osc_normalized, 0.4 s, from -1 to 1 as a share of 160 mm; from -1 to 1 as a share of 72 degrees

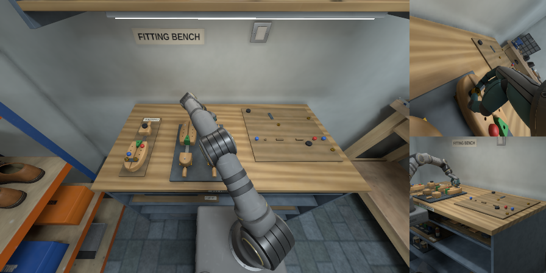R 586 133 60, 0 0 -100, 31 -95 0, 6, tips 14 25 91, 15 50 92, 6 37 53. Base. Head 0 49. Camera 18 159 622, 65 0 -76, 0 -100 0

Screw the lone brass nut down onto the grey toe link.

[0.004, -0.003, 0.013, 0.000, -0.001, 0.103, 0.90, -0.006, -0.037, 0.015, -0.007, 0.031, 0.016, 0.000, 0.000, 0.000, 0.000, 0.000, 0.000, 0.000, 0.000]
